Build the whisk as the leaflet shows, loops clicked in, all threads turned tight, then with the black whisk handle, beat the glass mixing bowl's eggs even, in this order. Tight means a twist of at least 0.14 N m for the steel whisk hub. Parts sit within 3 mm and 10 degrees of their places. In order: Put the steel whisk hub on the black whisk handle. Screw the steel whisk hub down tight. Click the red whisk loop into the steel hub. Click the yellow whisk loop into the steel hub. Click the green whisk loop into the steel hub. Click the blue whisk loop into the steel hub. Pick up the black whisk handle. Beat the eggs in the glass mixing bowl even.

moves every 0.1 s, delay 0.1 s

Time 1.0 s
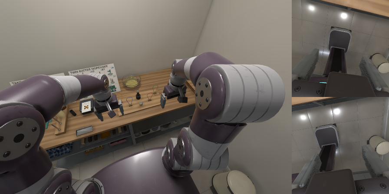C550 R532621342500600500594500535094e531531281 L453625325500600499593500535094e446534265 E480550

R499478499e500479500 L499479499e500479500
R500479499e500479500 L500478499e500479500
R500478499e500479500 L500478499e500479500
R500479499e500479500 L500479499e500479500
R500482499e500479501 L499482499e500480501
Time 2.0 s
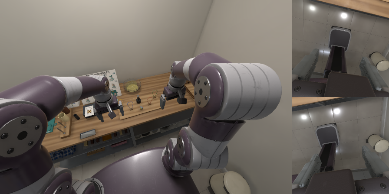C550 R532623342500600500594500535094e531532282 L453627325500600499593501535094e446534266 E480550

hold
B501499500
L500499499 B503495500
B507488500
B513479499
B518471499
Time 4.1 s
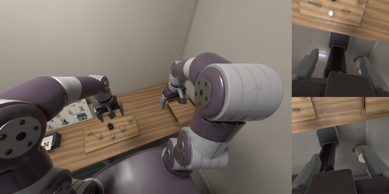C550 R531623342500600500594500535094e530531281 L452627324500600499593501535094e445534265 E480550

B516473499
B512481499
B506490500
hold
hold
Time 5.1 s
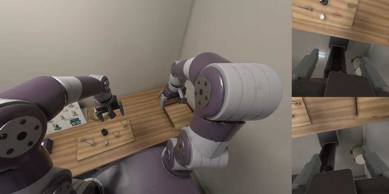C550 R532623342500600500594500535094e531532282 L453627325500600499594500535094e446534267 E480550

E544502
E578503
E607504
E623505
E622505
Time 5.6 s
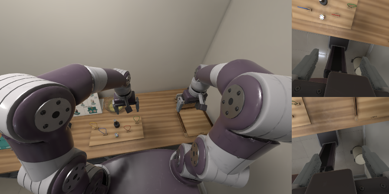C550 R559623330500600500600500510094e543531272 L478627333500600500599500510094e456534279 E494551

E604504
E570503
hold
hold
hold
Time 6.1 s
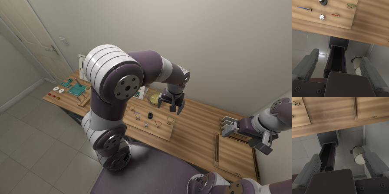C552 R598622288500600500592500460094e556531245 L529627331499600500592501461094e483534293 E523552

hold
hold
hold
L495507503500489500462
L490515508500476500500
L484523512500463500500
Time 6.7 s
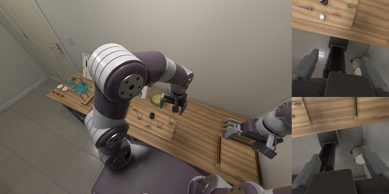C552 R599622288500600500591500459094e556531245 L529628331499600500594501465089e484534294 E524552

L481528515500454500500
L480531517501449500500
L480532517501447500500
L479532516501448499500
L480531516501449499500
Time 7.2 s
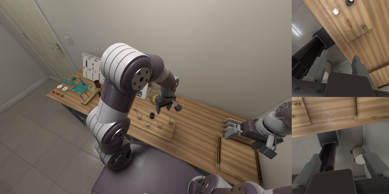C552 R599622288500600500591500459094e556531245 L519644339500600499585501553056e488538304 E524552

L480532516501448500500
L479532517501448500500
L479532517501449500500
L480532517501449500500
L481533516501448500500
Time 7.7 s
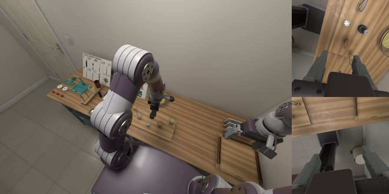C552 R599622288500600500591500459094e556531245 L510660347500600499516501599056e489545315 E524552

L482534514501449500500
L485536512501455501500
L487540510501462501500
L490545507501477500500
L493548505
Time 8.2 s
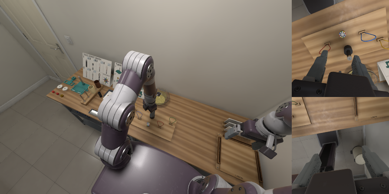C552 R599622287500600500591500459094e556531245 L502679354499600499436500577056e491558330 E524552

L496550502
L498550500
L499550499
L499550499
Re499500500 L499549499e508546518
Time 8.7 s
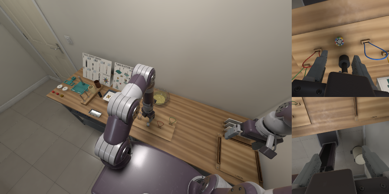C552 R599622287500600500591500459094e556531244 L500706356500600499431500572056e495580342 E524552

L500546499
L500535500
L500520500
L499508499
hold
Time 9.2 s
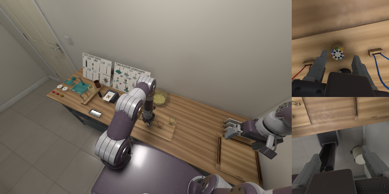C552 R599622287500600500591500459094e556531244 L500726355500600499431500572056e497599348 E524552

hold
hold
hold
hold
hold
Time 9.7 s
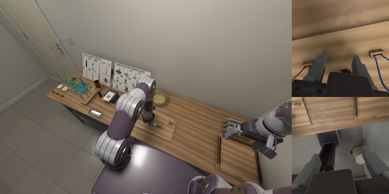C552 R599622287500600500591500459094e556531244 L500727356500600500431500572056e497600348 E524552

hold
hold
L509497498500505500500
L519495497500512500500
L530496497500519500500
L536499497500522500500
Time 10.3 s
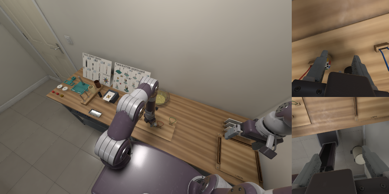C552 R599622287500600500591500459094e556531244 L505726355500600500440500580056e501600347 E524552

L531501497500518500500
L520501497500511500500
L509501498500505500500
L503500499500502499500
hold
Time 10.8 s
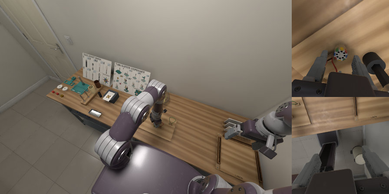C552 R599622287500600500591500459094e555531245 L517727354499600500460500592056e509601342 E524552

hold
hold
L499509500501500500496
L499518500
L499520500
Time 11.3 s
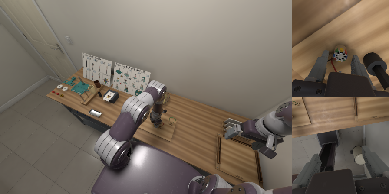C552 R599622287500600500591500459094e556531245 L517730355500600500460500592052e510605343 E524552

L499517501
L499511500
L498508497500500501460
L498507498499500501460
L498507499499500501490
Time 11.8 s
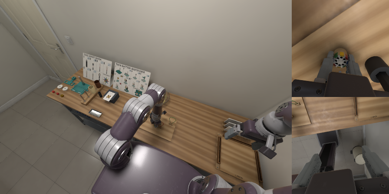C552 R599622288500600500591500459094e556531245 L517734356501600501460499592031e510608344 E524552

L498506499499500501490
L498506499500500501490
hold
hold
hold
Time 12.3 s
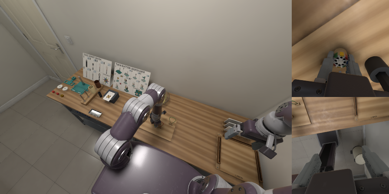C552 R599622288500600500591500459094e556531245 L517734356501600501460499592031e510608344 E524552

hold
L493499500
L488491502
L486479504
L487468505
L490459504
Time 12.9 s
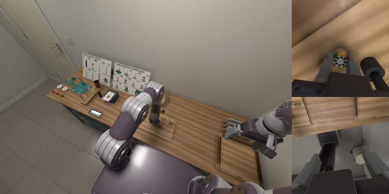C552 R599622287500600500591500459094e556531244 L513730356500600501460499592031e507604344 E524552

L492453505
L492452510499500501500
L490456518
L487470530
L486485538
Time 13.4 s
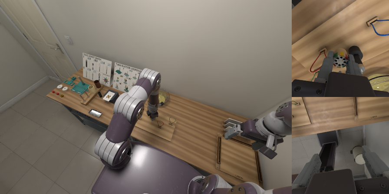C552 R599622288500600500591500459094e556531245 L508706363500600501460499592031e498582344 E524552

L487494533
L491498522
L495499511
hold
hold
